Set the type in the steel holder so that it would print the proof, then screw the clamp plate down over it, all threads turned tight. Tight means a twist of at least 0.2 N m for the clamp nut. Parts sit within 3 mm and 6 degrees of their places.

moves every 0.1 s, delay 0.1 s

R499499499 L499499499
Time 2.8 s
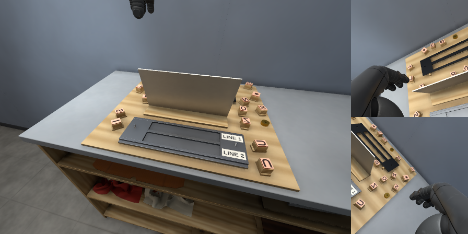C540 R582509290500600500495500600096t515488623i521606624m504606625r487607622l472604602e621504212 L486502325500600500505500400096t515512623i521394624m504394625r487393622l472396602e428493264 E498524

R499495497 L499495497
R499487496501500500500e500489495 L499486495501500500500e502493501
R499477495e500477492 L499476494e502486500
R499471495e499469491 L499470494e505479498
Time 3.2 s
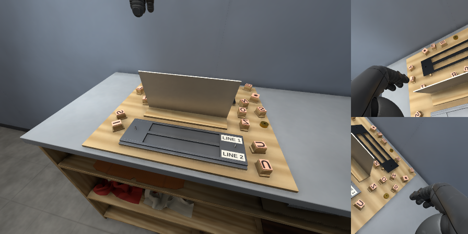C538 R582509292500600501495499600096t515488623i521606624m504606625r487607622l472604602e620504213 L486501326500600501505501400096t515512623i521394624m504394625r487393622l472396602e429495266 E498524

R499471497e497468494 L499471497e508479498
R499474501e497470495 L499475501e507480498
R499478503e498472496 L499480503e505482498
R499483503e500475496 L499484504e503483499
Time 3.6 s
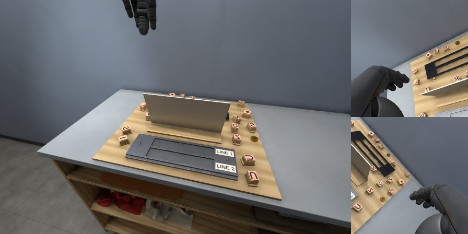C535 R581511299500600501495499600096t515488623i521606624m504606625r487607622l472604602e619506219 L485504334500600501505501400096t515512623i521394624m504394625r487393622l472396602e431500273 E498524

R498488502e502478496 L499489503e500485500
R498496502500500500500 L498497502499500500500
L498501501
hold
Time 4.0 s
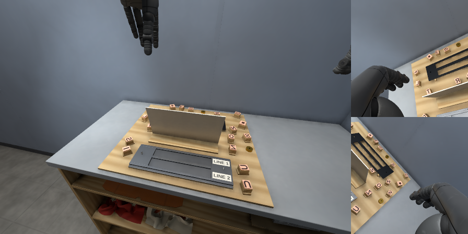C533 R581516305500600500495500600096t515488623i521606624m504606625r487607622l472604602e619506223 L485509340500600500504500400096t515512623i521394624m504394625r487393622l472396602e431503278 E498524

R499497500500500500500
hold
hold
Lm500503500
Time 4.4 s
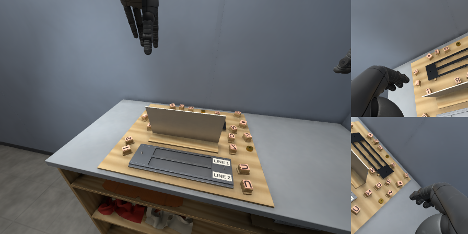C533 R581516305500600500495500600096t515488623i521606624m504606625r487607622l472604602e618506223 L485509340500600499504499400096t515512623i521394624m504394625r487393622l472396602e431503278 E498524

Li498500500m500520498r500513502l500503502
Li496500500m500547483r500546492l502524507
Li495500500m502555459r502560468l506556494
Lm503537455r503547450l507560465
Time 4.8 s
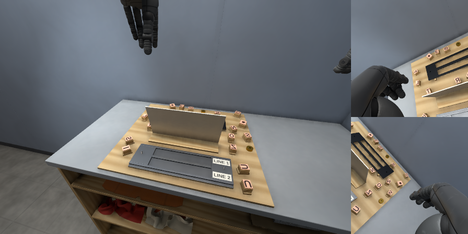C533 R581516305500600500495500600096t515488623i521606624m504606625r487607622l472604602e618506223 L485509340500600499504499400084t515512623i518395624m504432615r487428619l473413609e431503278 E498524

Li498500500m502514469r502519456l504536454
Lr501504477l501507468
Ll500499487
Lm500500499r500500498
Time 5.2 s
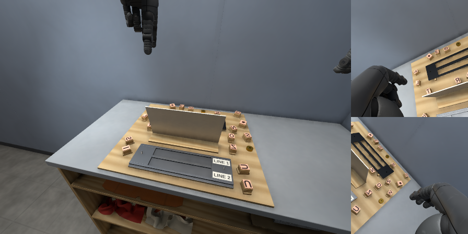C533 R581516305500600500495500600096t515488623i521606624m504606625r487607622l472604602e618506223 L485509340500600499504500400072t515512623i515395624m506457575r490460568l478461563e431503278 E498524

L499499499501500499500r500500499l501500498
L501499499501500498500l501500498
L504499499500500495500
L508499499500500492500l500500499e496500499
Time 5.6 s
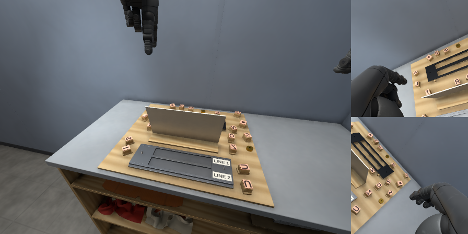C533 R581516305500600500495500600096t515488623i521606624m504606625r487607622l472604602e618506223 L486509340503600500504500400072t515512623i515394624m506457575r490460567l479461560e430503278 E498524

L511498498500500488500e493499498
L514497497500500484500e490500497
L517497496499499481500e490501498
L520495494497499478500e489501498
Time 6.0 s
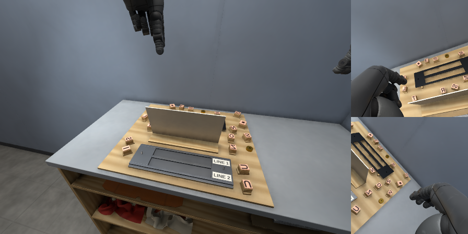C533 R581516305500600500495500600096t515488623i521606624m504606625r487607622l472604602e618506223 L493508340524597500505499400072t515512623i515394624m506457575r490460567l479461560e427503277 E498524

L522492492495498474500e486501497
L524490489493498470500e484502496
L524486487491497467500e483503496
L524481484487496464500e482503495
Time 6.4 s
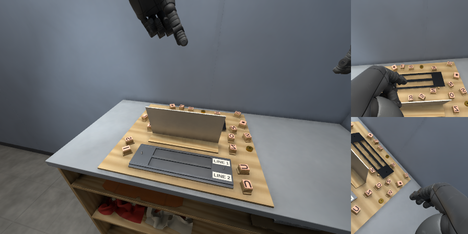C533 R581516305500600500495500600096t515488623i521606624m504606625r487607622l472604602e618505223 L504505336555583494505489401072t515512623i515394624m506457575r490460567l479461560e422504276 E498524

L521475482483495462500e480503494
L517471481479494459500e479503494
L512466482474494457500e478505493
L505463485470494456500e478506493
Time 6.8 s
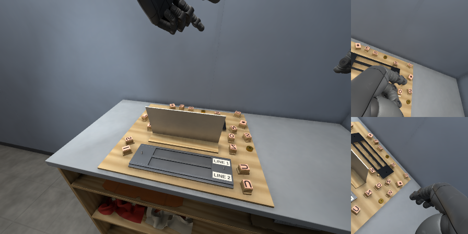C533 R581516305500600500495500600096t515488623i521606624m504606625r487607622l472604602e618506223 L514493329591538484500462407072t515512623i515394624m506457575r490460567l479461560e414505274 E498524

R499499499 L497459489465494454500e477506491
L488459494461493453500e476507490
L478460500457494452500e475509490
L468464507453495451500e475510489
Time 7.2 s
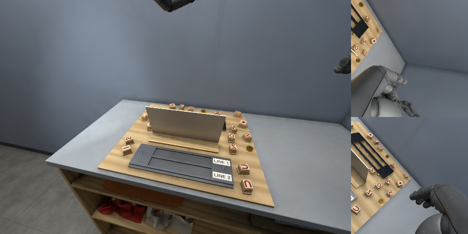C533 R581516305500600500495500600096t515488623i521606624m504606625r487607622l472604602e619506223 L512474326594467493471430435072t515512623i515394624m506457575r490460567l479461560e405507270 E498524

L458471515450495449500e475510488
L450481521447496448500
L445493526445497447500
L442508529443497446500
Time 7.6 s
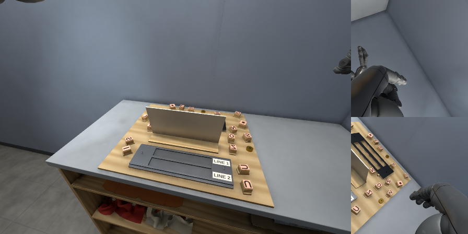C533 R581516305500600500495500600096t515488623i521606624m504606625r487607622l472604602e619506223 L493462335549424542422440482072t515512623i515394624m506457575r490460567l479461560e395511265 E498524

L441522529444497446500
L442536526445496446500
L444550522446494446500e481512485
L446561515448491447500e482511483
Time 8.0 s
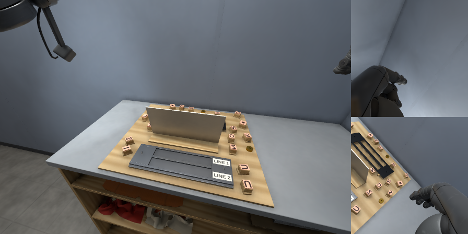C533 R581516305500600500495500600096t515488623i521606624m504606625r487607622l472604602e619506223 L467475349496464593400510500072t515512623i515394624m506457575r490460567l479461560e386516259 E498524

L447564506453487450500e482512482
L445563499458483454500e482513482
L439559491462479460500
L434552484466478468500
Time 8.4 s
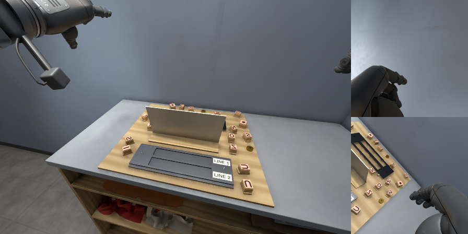C533 R581516305500600500495500600096t515488623i521606624m504606625r487607622l472604602e619506223 L444505350478538590432560458072t515512623i515394624m506457575r490460567l479461560e379522252 E498524

L432546477469478475500
L435540470471480481500
L442537464473484485500
L450535460474488487500
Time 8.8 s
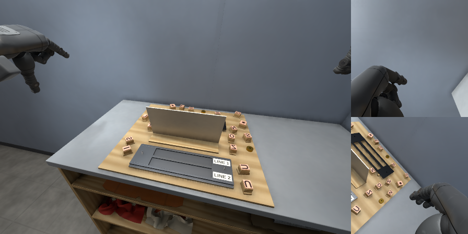C533 R581516305500600500495500600096t515488623i521606624m504606625r487607622l472604602e619506223 L417526339476579557471550418072t515512623i515394624m506457575r490460567l479461560e371530242 E498524

L460531458475492489500
L469527458477495490500
L477524461480497491500
L482520464483499492500
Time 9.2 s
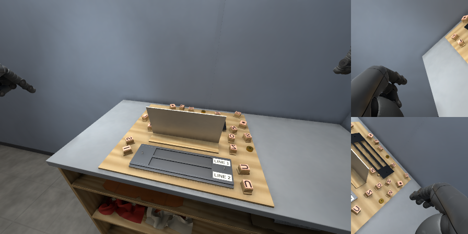C533 R581516305500600500495500600096t515488623i521606624m504606625r487607622l472604602e619506223 L402540320487596525487524404072t515512623i515394624m506457575r490460567l479461560e366540232 E498524

L486516467485501493500
L490512471487501494500
L494509477490501495500
L496506483493501496500
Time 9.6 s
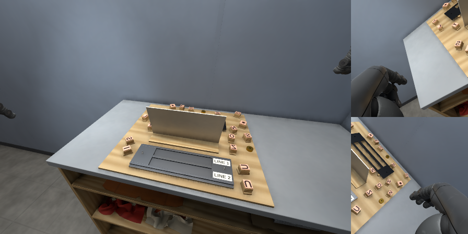C533 R581516305500600500495500600096t515488623i521606624m504606625r487607622l472604602e619506223 L397547306497600506488505401072t515512623i515394624m506457575r490460567l479461560e364546226 E498524

L497504490495501498500
L499501495
hold
hold
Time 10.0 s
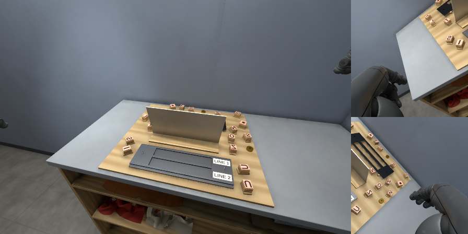C533 R581516305500600500495500600096t515488623i521606624m504606625r487607622l472604602e619506223 L396549302500600500487500401072t515512623i515394624m506457575r490460567l479461560e363548225 E498524

hold
hold
hold
L501499501
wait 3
Rm500499500
Ri498500500m500485500r500492501l500499501
Ri496500500m500453485r500462496l502480507
Ri495500500m501446465r502438471l505448498
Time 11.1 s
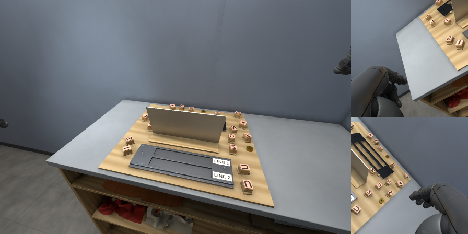C533 R581516305500600500495500600096t515488623i521606624m504602625r487605622l472604602e619506223 L396548302500600500487500401072t515512623i515394624m506457575r490460567l479461560e363548225 E498524

Rm502460454r503448450l507439471
Ri498500500m502484466r503476452l505461452
Rl502488465
Rm501499495l500500484
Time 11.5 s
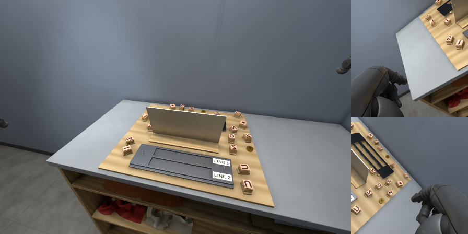C533 R581516305500600500495500600072t515488623i516604624m506545580r490540575l479538577e619506223 L396548302500600500487500401072t515512623i515394624m506457575r490460567l479461560e363548225 E498524

hold
Rr500500499l500501497
R500499500500501501500
R498499500500501503500
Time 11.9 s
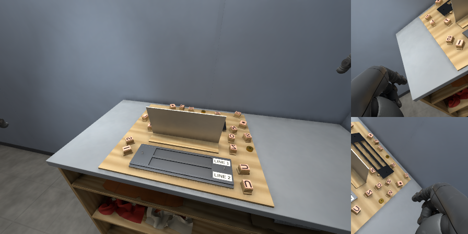C533 R581516305500600500495500600072t515488623i515606624m507544575r490540566l478539561e619506223 L396548302500600500487500401072t515512623i515394624m506457575r490460567l479461560e363548225 E498524

R497499499501502505500
R495499499501503508500e501502495
R494498498501505510500e500501493
R492497497500506512500e501502493
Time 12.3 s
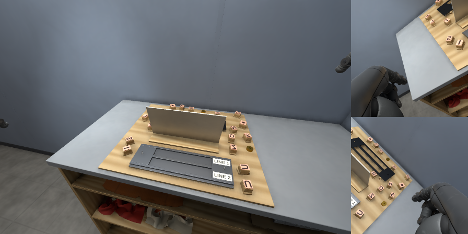C533 R579516305493600501498499600072t515488623i515606624m507544575r490540566l478539560e620507222 L396548302500600500487500401072t515512623i515394624m506457575r490460567l479461560e363548225 E498524

R491496497500506515500e502503493
R489496497500507518500e503504491
R488494497500508520500e503505490
R487492496499509523500e503506489
